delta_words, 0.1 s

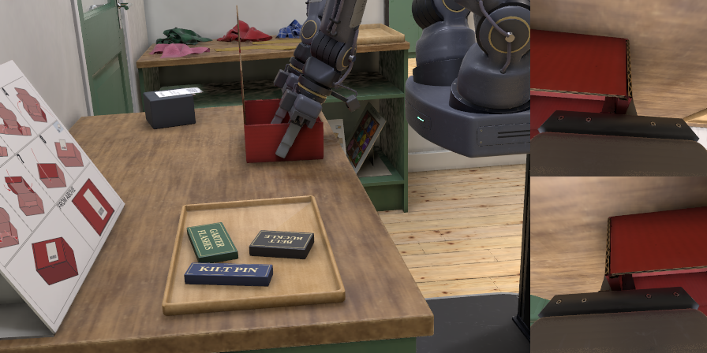R 1 380 1548, -50 87 -2, 4 0 -100, 10. L 10 381 1314, -49 87 -2, 4 0 -100, 10. Base. Camera 407, -2 31 95, 100 6 0

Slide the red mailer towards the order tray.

R down 1 near 4 tipaway 0 close 1 L down 1 near 2 tipaway 0 close 1 B500546500
